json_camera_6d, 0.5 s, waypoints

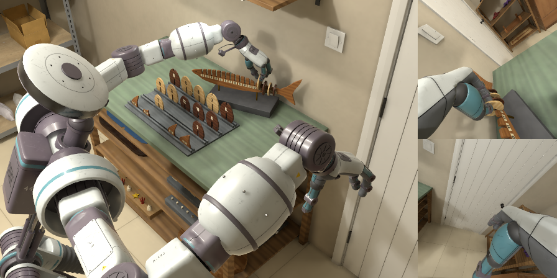R 293 134 1123, 3 76 65, 91 -29 29, 119, tips 21 -14 152, 30 130 154, 6 130 155. L 225 -279 2120, 21 58 79, -87 -26 42, 1, tips 22 -46 153, 29 -68 155, 6 -67 154. Base. Camera 1360, -3 -76 -65
{"right": {"position": [0.293, 0.134, 1.123], "rotation": [-0.410, -0.587, 0.697, 0.911, -0.288, 0.294], "gripper": 0.119, "thumb": [0.021, -0.014, 0.152], "index": [0.030, 0.130, 0.154], "middle": [0.006, 0.130, 0.155]}, "left": {"position": [0.225, -0.279, 2.120], "rotation": [-0.454, 0.769, -0.451, -0.867, -0.263, 0.423], "gripper": 0.001, "thumb": [0.022, -0.046, 0.153], "index": [0.029, -0.068, 0.155], "middle": [0.006, -0.067, 0.154]}, "base": [0.000, 0.000, 0.000]}

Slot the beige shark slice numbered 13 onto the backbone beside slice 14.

{"right": {"position": [0.293, 0.134, 1.123], "rotation": [-0.411, -0.588, 0.697, 0.911, -0.288, 0.294], "gripper": 0.119, "thumb": [0.021, -0.014, 0.152], "index": [0.030, 0.130, 0.154], "middle": [0.006, 0.130, 0.155]}, "left": {"position": [0.226, -0.266, 2.131], "rotation": [-0.454, 0.769, -0.451, -0.867, -0.263, 0.423], "gripper": 0.000, "thumb": [0.024, -0.061, 0.148], "index": [0.029, -0.059, 0.151], "middle": [0.006, -0.061, 0.151]}, "base": [0.000, 0.000, 0.000]}
